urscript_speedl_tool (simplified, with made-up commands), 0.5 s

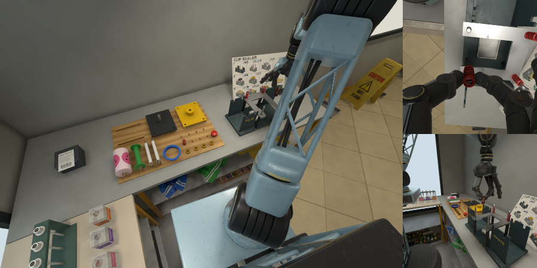R 419 588 746, 0 100 -1, -45 1 89, 13, tips 0 -20 175, 30 100 174, 0 16 178, -30 96 176. Base. Head -19 53. Camera 888, 0 80 60, 100 0 0

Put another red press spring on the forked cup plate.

speedl(in_tool([-0.114, -0.018, 0.004, -0.01, 0.00, 0.08]), a=5)
rq_move(255)
set_thumb([0.000, 0.000, 0.000])
set_index([0.000, 0.000, 0.000])
set_middle([0.000, 0.000, 0.000])
set_ring([0.000, 0.000, 0.000])
set_base([0.000, 0.000, 0.000])
set_head([0.00, 0.00])
